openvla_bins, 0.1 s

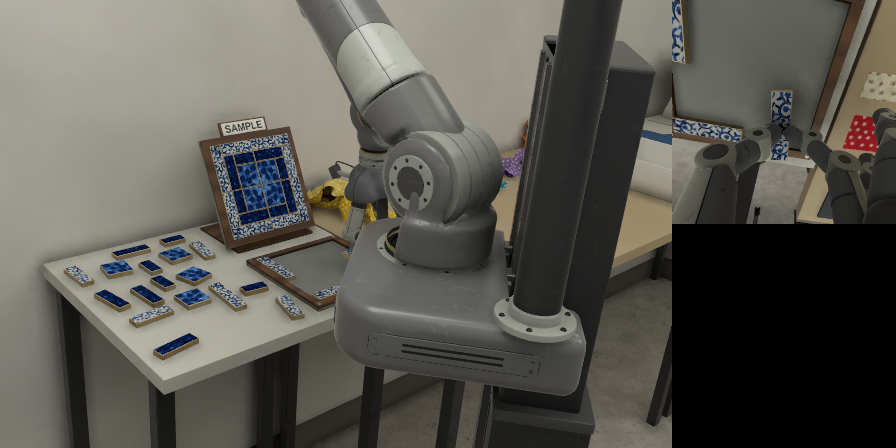R 62 47 1508, -6 92 39, 65 -26 71, 2, tips 0 -15 176, 30 107 170, 0 10 178, -30 107 170. Base. Camera 1482, 6 -92 -39

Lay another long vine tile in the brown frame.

133 126 133 126 136 131 0 128 128 128 128 128 128 128 128 128 128 128 128 128 128 128
